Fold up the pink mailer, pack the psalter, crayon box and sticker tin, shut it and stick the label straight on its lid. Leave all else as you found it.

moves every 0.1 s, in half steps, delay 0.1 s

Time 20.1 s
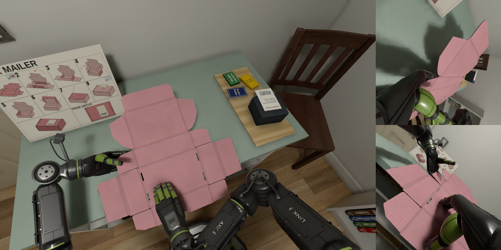C560 R480668265485591540452458577096t515488623i521606624m503607625r487607622l472604602e559638275 L450641299599490500491417444096t515512623i521393624m504394625r487393622l472396602e426637215

R502500508467500487500 L499510503519514505500i500502501
R502502511464500486500 L498516501519514505500
R502504511464500486500e507494508 L500518500519514505500
R501508509463500484500m502499502e504494507 L499520498522514506500i501504502
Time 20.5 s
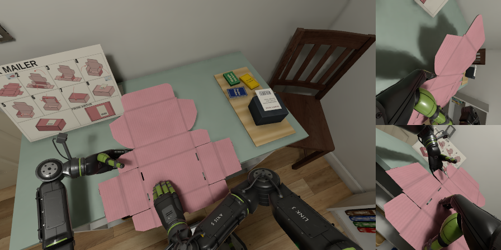C560 R480666265491597521451478584096t515488623i521606624m503607624r487607622l472604602e560637276 L449645299599494489488425435096t515512623i520391623m504394625r487393622l472396602e427636218

R501510509462500483500e503496505 L500520496522514506500i502506502
R502514508463498484500m502500503 L503518494521514509500
R505518504472498488500 L505510488525514511500i501507502
L504502484529516513500
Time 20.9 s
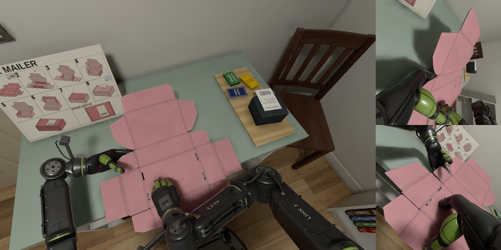C560 R480664266498600502450498586096t516488623i521606624m503605624r487607622l472604602e560635277 L449650298598502479485436425096t515512623i521394624m504394625r487393622l472396602e428635219

Rm503502503 L505498481531516517500
L505498481531516517500
L503498482531514517500i501501500
L502498483532516516500
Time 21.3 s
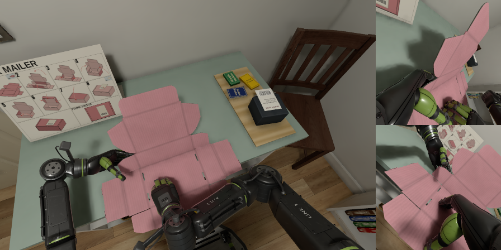C560 R480664266499600500450499586096t516488623i521606624m504606625r487607622l472604602e560635277 L449651294594519471483452414096t515512623i521397625m504394625r487393622l472396602e427637217

Rm502502502 L501498486531518514500i501500500
L500498488530520512500
Rm502502502 L499498491530522512500i502499500
L500498493529522511500
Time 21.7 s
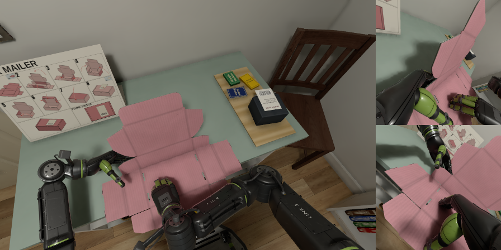C560 R480664266499600500450499586096t516488623i521606624m504606626r487607622l472604602e560635277 L449652291586537465475471408096t515512623i520396625m504394625r487393622l472396602e427636217

L501498495529522511500
L501500495529524511500
Rm502503501 L503500494529524511500
L505500493529522511500i503503501
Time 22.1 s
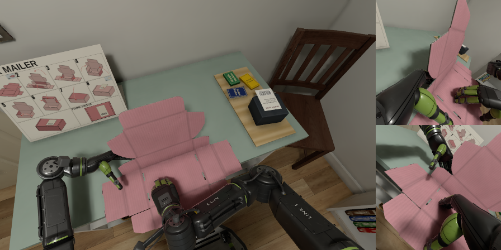C560 R480664266499600500450499586096t516488623i521606624m504606626r487607622l472604602e560635277 L448653290576552461462488408096t515512623i520393624m504394625r487393622l472396602e427635218

L504500491530522512500i503504501
Rm502503500 L502500492528522512500
L501500495516516507500
L502500496
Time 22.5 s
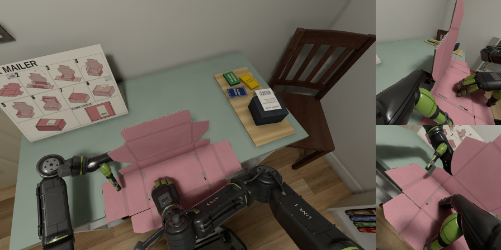C560 R480664266499600500450499586096t516488623i521606624m504606626r487607622l472604602e560635277 L448653289566566463449503414096t515512623i521397625m504394625r487393622l472396602e427634219

Li503499500
hold
Li502498499
hold
